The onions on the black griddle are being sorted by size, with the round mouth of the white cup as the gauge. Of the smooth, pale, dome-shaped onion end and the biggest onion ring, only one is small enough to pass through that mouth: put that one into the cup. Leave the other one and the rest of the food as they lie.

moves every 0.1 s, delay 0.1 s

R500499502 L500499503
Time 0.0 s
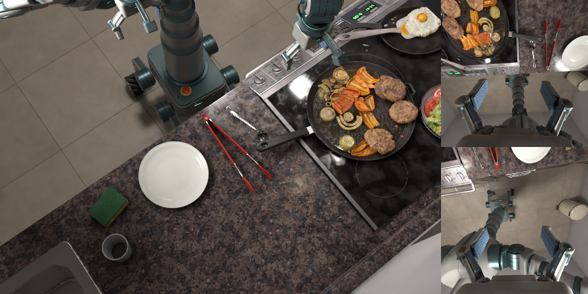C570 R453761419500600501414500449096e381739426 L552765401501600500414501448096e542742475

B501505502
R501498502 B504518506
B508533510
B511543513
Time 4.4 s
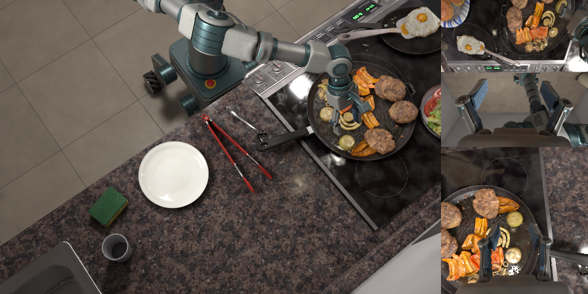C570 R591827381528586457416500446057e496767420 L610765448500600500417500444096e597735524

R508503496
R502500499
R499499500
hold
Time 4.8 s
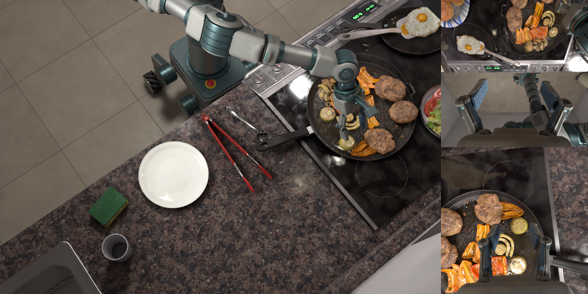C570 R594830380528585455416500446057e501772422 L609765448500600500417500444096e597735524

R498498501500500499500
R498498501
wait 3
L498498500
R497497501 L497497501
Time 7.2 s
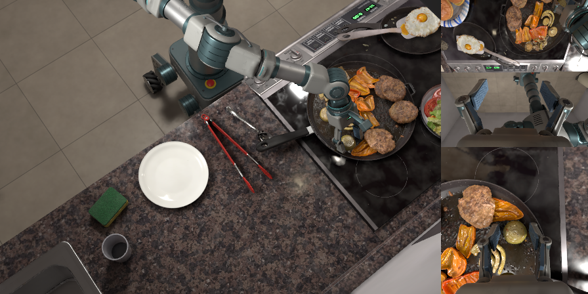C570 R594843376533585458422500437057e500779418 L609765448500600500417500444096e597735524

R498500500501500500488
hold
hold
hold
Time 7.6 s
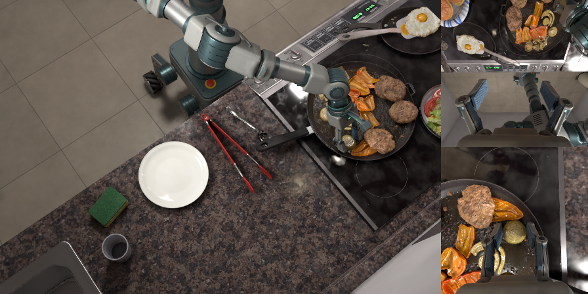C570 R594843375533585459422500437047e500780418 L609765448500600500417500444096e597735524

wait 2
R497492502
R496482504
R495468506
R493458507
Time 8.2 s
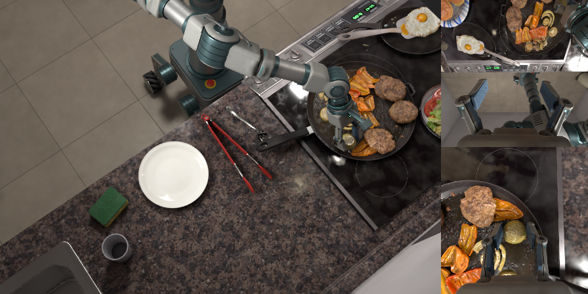C570 R594840376533585459422500437047e499777418 L609765448500600500417500444096e597735524

R489451506499501500500e492472505
R482449504
R472452497500503500500
R463460490501506500500
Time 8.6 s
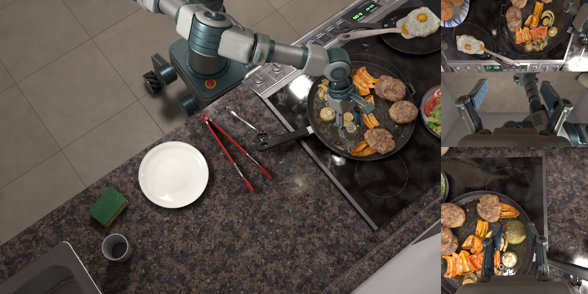C570 R589820378533584458421500438047e493764419 L609765448500600500417500444096e597735524

R456472484501507500500
R451483479500507501500
R449492475500507501500
R449497474501507500500
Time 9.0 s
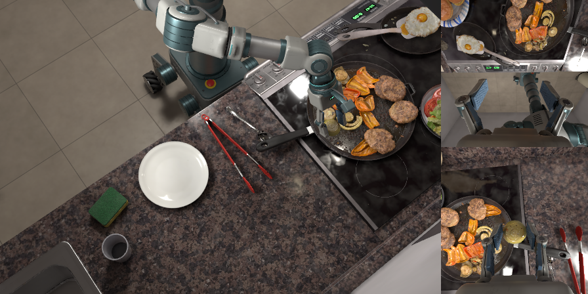C570 R571807372529584455416500446047e477755414 L609765448500600500417500444096e597735524

R449500473501507500500e465498490
R449501474500507501500
R450500475500507501500
R450500474500507500500
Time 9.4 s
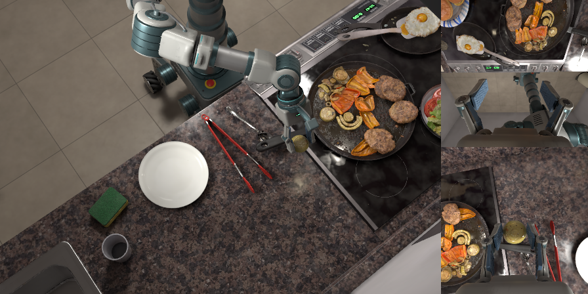C570 R549807360524585453411500455047e460753410 L609765448500600500417500444096e597735524

R450500474500507500500
R450500475500507500500e467513492
R450500474500507501500
R450500474500506501500
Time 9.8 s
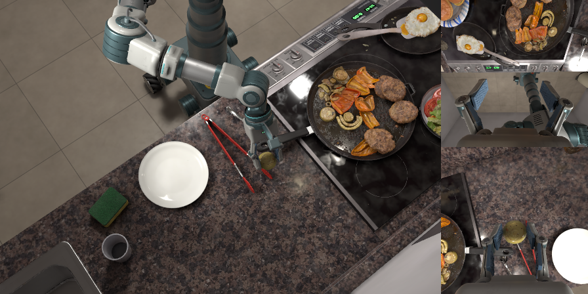C570 R528808349519585450407500464047e443756407 L609765448500600500417500444096e597735524

R451499475500507500500
R452500475500507500500
R451500475499507500500e475517498
R451499475499507500500
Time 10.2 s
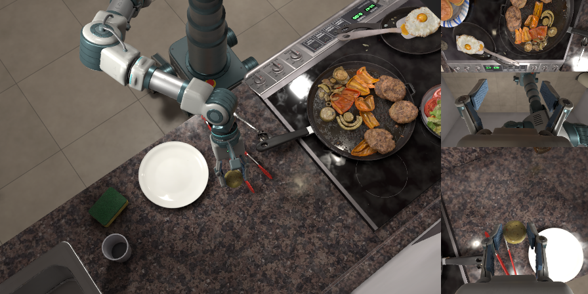C570 R506809337514585449404500474047e429760406 L608765448500600500417501444096e597735524

R451500475500507501500
R451499475500507501500
R451499476499507500500
R452499476499507500500
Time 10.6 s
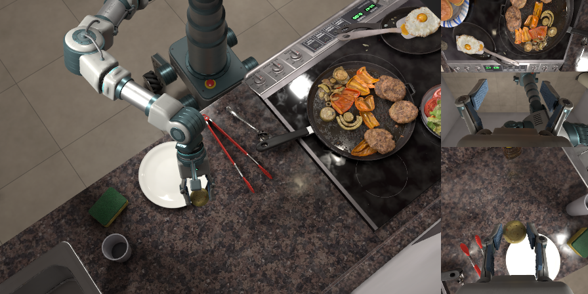C570 R484810326509585448401500484047e419767407 L608765448501600500417501444096e597735524

R452499475500507500500
R452499475500507501500e496505500
R452499476499507501500e498504499
R452498476499506500500e500506498
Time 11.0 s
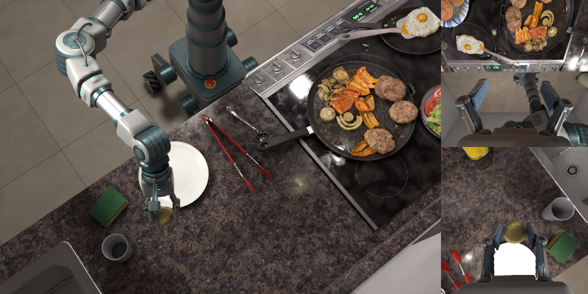C570 R462811314504585448400500494047e413770408 L608765448501600500417501444096e597735524

R453499477499506500500e504506496
R457499478499506501500
R465498482499505501500
R473498487
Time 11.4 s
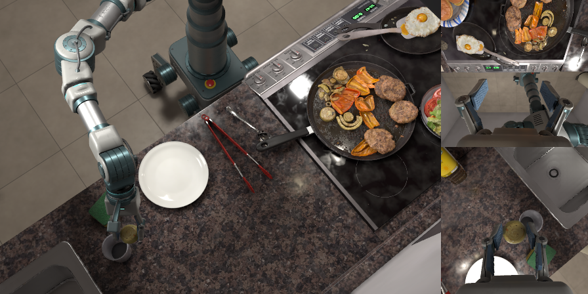C570 R441811303499585448400500503047e413773407 L608765448501600500417501444096e597735524

R482497492
R490497496
R496497499
hold
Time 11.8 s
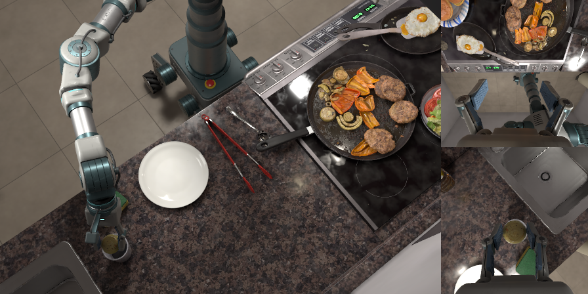C570 R432811299498585447400500505047e415774405 L608765448501600500417501444096e597735524

hold
hold
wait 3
R502498504
R503498504
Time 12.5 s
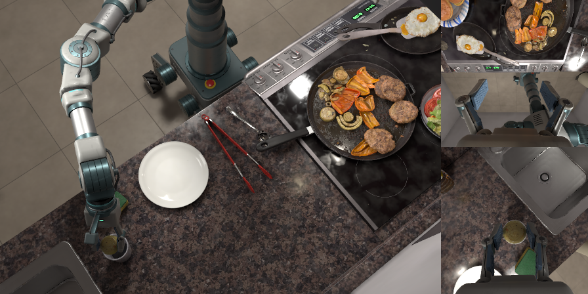C570 R432811298497585447400500505047e416774405 L608765448501600500417501444096e597735524

hold
hold
hold
R500504503
R500510504
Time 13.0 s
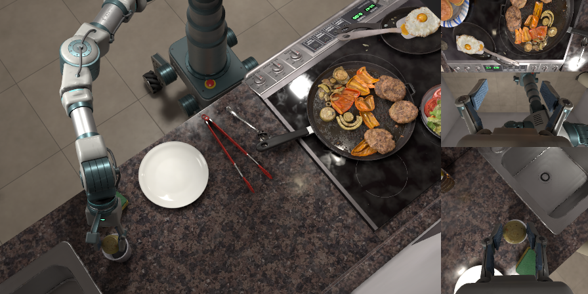C570 R432811299497585447400500505047e415774405 L608765448501600500417501444096e597735524

R500516503500501500500
R500519503
R500518503
R500513503
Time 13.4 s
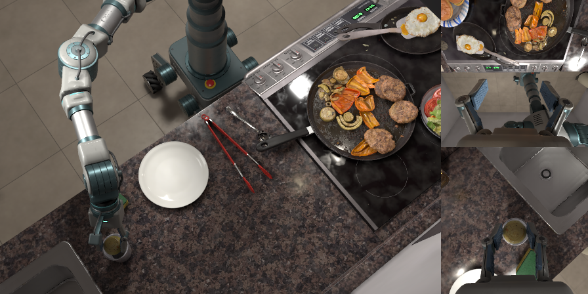C570 R432819299497585447400500506047e413777405 L608765448501600500417501444096e597735524

R501507502
R500503502
hold
R500499503
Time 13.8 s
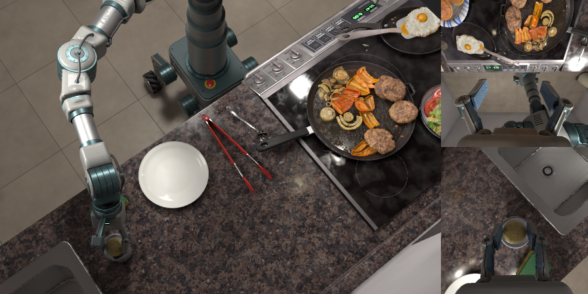C570 R432824299497585447400500506047e412779405 L608765448501600500417501444096e597735524

hold
hold
R501497502500500500528
hold
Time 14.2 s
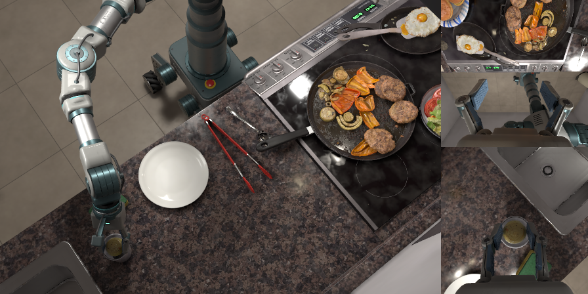C570 R432824299497585447400500506047e412779405 L608765448501600500417501444096e597735524

hold
hold
R500497502
R500491503
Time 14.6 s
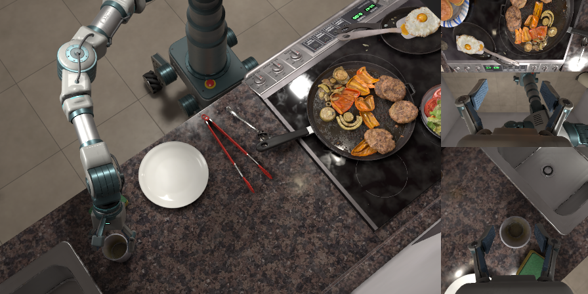C570 R432824299497585447400500506075e412779405 L608765448501600500417501444096e597735524

R500484504
R500475509
R501467514
R501464519
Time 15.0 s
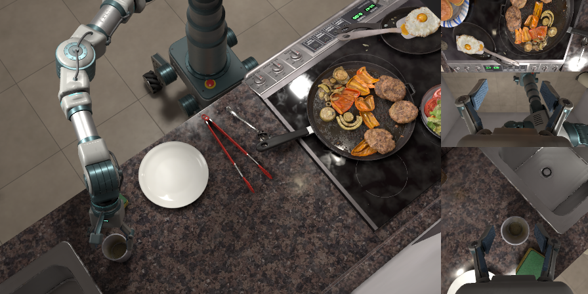C570 R432818300497585447400500506075e411777406 L608765448501600500417501444096e597735524

R501465522
R501471521
R501477518
R501484512
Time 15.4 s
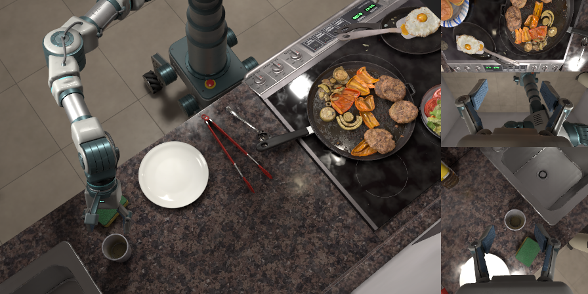C570 R433804308497585447400500506075e405773411 L608765448501600500417501444096e597735524

R501490508
hold
hold
R500498502
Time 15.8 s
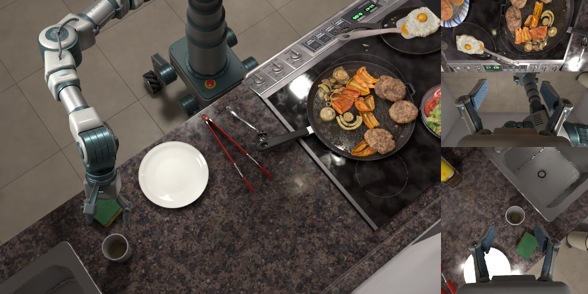C570 R433800312497585447400500506075e403772412 L608765448501600500417501444096e597735524

hold
hold
hold
hold
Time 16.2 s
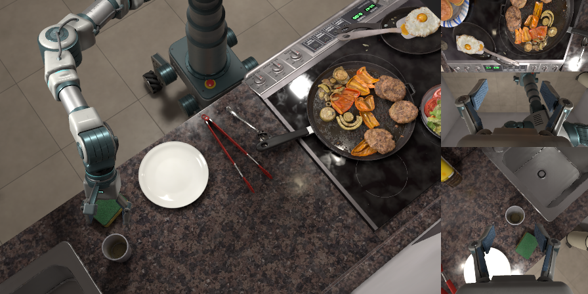C570 R433800312497585447400500506075e403772412 L608765448501600500417501444096e597735524

hold
hold
hold
hold
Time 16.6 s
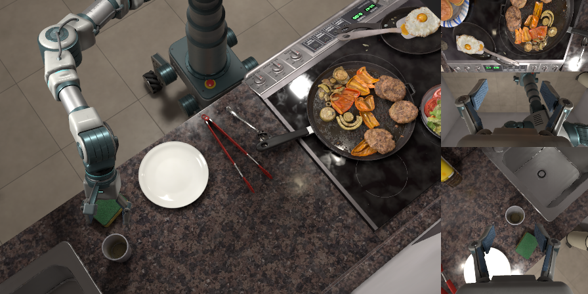C570 R433800312497585447400500506075e403772412 L608765448501600500417501444096e597735524

done
